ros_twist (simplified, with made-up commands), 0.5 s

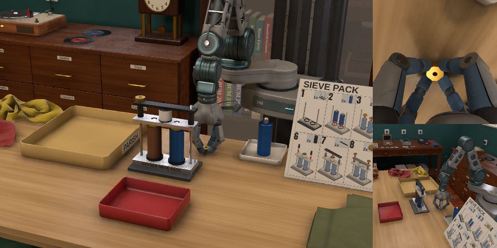R 446 -83 17, 0 0 -100, 98 -17 0, 22, tips 0 -21 156, 21 0 156, 0 21 156, -20 0 156. Base. Camera 1859 668 777, -79 -46 -39, -51 86 1

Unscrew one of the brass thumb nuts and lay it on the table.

twist: {linear: {x: 0.000, y: 0.000, z: 0.014}, angular: {x: 0.00, y: 0.00, z: 0.02}}
gripper: {position: 0.027}
thumb: {thumb_x: 0.000, thumb_y: -0.037, thumb_z: 0.015}
index: {index_x: 0.051, index_y: -0.004, index_z: 0.024}
middle: {middle_x: 0.004, middle_y: 0.058, middle_z: 0.030}
ring: {ring_x: -0.056, ring_y: -0.004, ring_z: 0.029}
cmd_vel: {linear: {x: 0.000, y: 0.000}, angular: {z: 0.000}}
